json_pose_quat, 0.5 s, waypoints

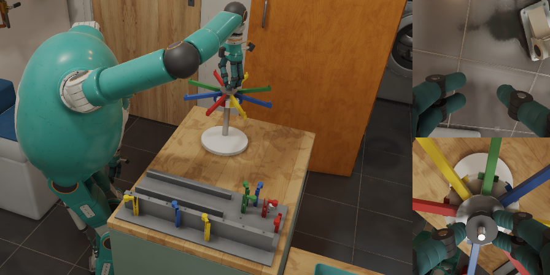R 488 -145 1146, 0 0 -100, 32 -95 0, 22, tips 0 -22 145, 12 19 146, -12 17 146. L 67 331 372, -7 -6 -100, -36 -93 8, 30, tips 0 24 146, 12 -23 147, -12 -23 147. Base. Camera 132 -1375 1829, 19 79 -58, 98 -20 5
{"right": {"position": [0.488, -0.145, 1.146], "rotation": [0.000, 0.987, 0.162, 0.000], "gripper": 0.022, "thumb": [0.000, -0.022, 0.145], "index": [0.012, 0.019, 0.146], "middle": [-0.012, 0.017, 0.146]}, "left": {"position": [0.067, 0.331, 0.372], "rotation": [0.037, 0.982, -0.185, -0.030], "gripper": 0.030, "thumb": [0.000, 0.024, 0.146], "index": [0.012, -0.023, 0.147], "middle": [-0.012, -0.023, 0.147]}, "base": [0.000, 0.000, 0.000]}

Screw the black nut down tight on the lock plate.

{"right": {"position": [0.491, -0.144, 1.145], "rotation": [-0.001, 0.931, -0.366, 0.002], "gripper": 0.007, "thumb": [0.000, -0.009, 0.140], "index": [0.012, 0.008, 0.143], "middle": [-0.012, 0.009, 0.143]}}
